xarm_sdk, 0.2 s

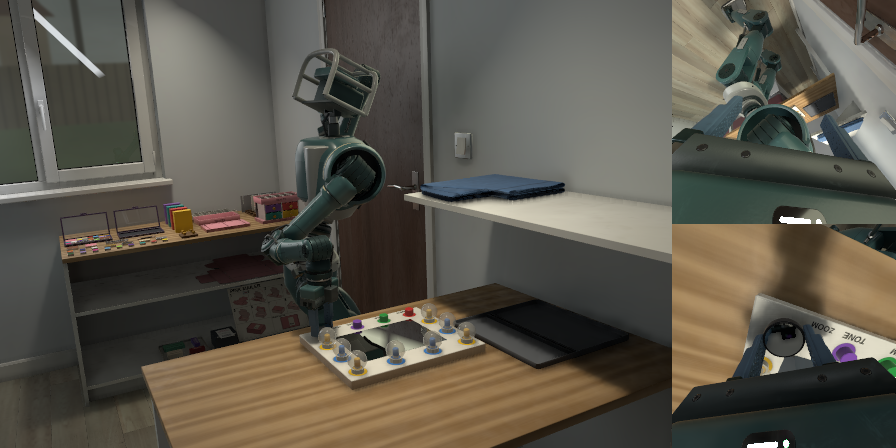R -103 -481 45, -1 0 -100, 66 75 -1, 53. L 101 362 418, 14 -57 -81, 84 -37 40, 110. Base. Camera -255 -1894 618, 14 97 -21, 99 -15 -6
right.set_servo_cartesian([-103.4, -480.5, 44.8, -179.6, -0.2, 138.8])
right.set_gripper_position(407)
left.set_servo_cartesian([101.3, 361.9, 417.6, 153.9, 25.1, 54.6])
left.set_gripper_position(850)
base.move(0.0, 0.0, 0.0)

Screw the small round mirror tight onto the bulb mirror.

right.set_servo_cartesian([-103.3, -480.7, 44.7, -179.6, -0.2, 138.3])
right.set_gripper_position(508)
base.move(0.1, 0.1, 0.0)
